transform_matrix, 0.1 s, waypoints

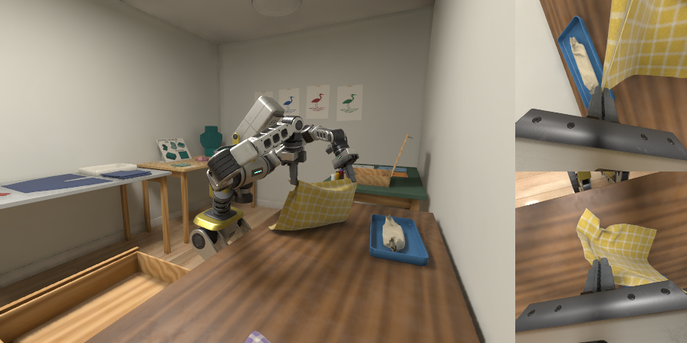R 359 -183 1007, 0 16 -99, 4 99 16, 3. L 539 30 989, 42 -34 -84, -65 53 -54, 2. Base. Camera 669 -1086 1203, -45 88 -17, 89 46 0
right matrix: -0.999 0.040 0.002 0.359 0.040 0.987 0.158 -0.183 0.005 0.158 -0.987 1.007; gripper: 0.003
left matrix: -0.631 -0.652 0.420 0.539 -0.776 0.530 -0.342 0.030 0.001 -0.542 -0.840 0.989; gripper: 0.002
base: 0.000 0.000 0.000

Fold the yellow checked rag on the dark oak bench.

right matrix: -0.996 0.086 0.007 0.366 0.086 0.979 0.187 -0.190 0.010 0.187 -0.982 0.999
left matrix: -0.638 -0.676 0.369 0.548 -0.770 0.560 -0.306 0.024 0.000 -0.479 -0.878 0.981; gripper: 0.000
base: -0.001 0.000 0.000
